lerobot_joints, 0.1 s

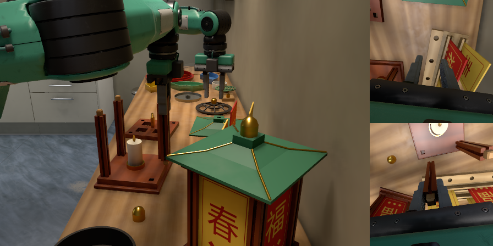R joints 98 9 -92 91 -82 89 -86, 541 75 219, 0 1 -100, 21 98 1, 21. L joints 95 43 -93 83 93 -89 -67, 681 287 190, 1 0 -100, 96 -29 1, 34. Torso joints 597. Base. Camera 582 -688 472, 1 93 -36, 100 -1 0
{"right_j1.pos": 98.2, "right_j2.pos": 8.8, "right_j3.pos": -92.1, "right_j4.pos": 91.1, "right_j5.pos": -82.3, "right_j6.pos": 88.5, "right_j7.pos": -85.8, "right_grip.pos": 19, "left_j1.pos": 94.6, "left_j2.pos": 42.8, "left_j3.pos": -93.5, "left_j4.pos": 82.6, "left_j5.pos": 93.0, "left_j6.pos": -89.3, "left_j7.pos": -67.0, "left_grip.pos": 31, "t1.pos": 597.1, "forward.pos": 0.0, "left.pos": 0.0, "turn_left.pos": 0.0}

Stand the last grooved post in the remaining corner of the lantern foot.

{"right_j1.pos": 98.2, "right_j2.pos": 11.4, "right_j3.pos": -92.4, "right_j4.pos": 98.8, "right_j5.pos": -82.5, "right_j6.pos": 87.5, "right_j7.pos": -82.3, "right_grip.pos": 11, "left_j1.pos": 94.5, "left_j2.pos": 42.8, "left_j3.pos": -93.5, "left_j4.pos": 82.5, "left_j5.pos": 92.9, "left_j6.pos": -89.3, "left_j7.pos": -67.1, "left_grip.pos": 31, "t1.pos": 597.0, "forward.pos": -0.1, "left.pos": 0.0, "turn_left.pos": 0.0}
